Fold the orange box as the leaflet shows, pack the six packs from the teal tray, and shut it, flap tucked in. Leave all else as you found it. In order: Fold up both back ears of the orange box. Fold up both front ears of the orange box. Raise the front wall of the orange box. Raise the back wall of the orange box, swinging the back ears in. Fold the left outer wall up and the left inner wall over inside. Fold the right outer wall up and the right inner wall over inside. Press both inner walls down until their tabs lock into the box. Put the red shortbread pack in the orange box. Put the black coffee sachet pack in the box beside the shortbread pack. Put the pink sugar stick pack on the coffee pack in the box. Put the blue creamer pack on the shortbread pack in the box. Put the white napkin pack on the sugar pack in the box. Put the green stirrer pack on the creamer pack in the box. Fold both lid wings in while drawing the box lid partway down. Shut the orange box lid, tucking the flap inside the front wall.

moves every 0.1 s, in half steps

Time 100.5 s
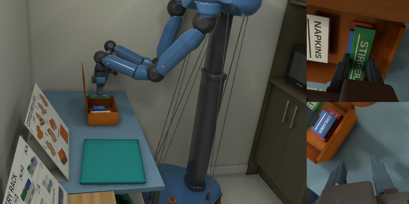C523 R434679722481590460414505551044e521649749 L439686684500600499475501597029e515635661

hold
L500504498
L500530500
L502554502
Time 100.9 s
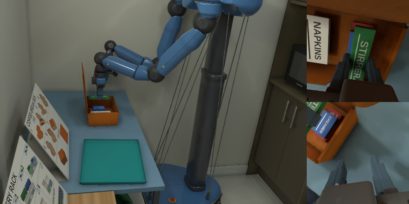C523 R434679721481590460414505551044e521649749 L439689683500600500475500597029e516635661

L502558502
L502550502
L502536500
L502524500500500500515
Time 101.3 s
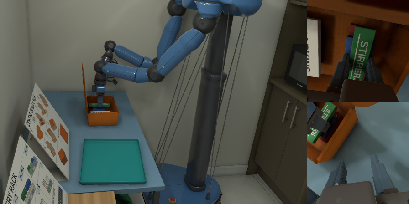C523 R434679721481590460414505551044e521649749 L439699684500600499475500597029e516635661

L500512500500500500511
hold
hold
hold
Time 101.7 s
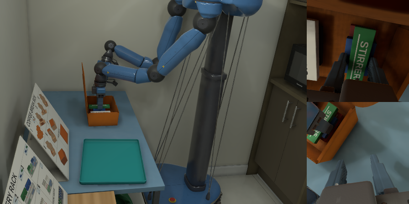C523 R434679721481590460414505551044e521649749 L440702684500600499475500597040e516635661

hold
R496498498500496500500 L502490498
R468500496496472500500 L502448498500502500500
R436504495492446498500 L502408490500506502500
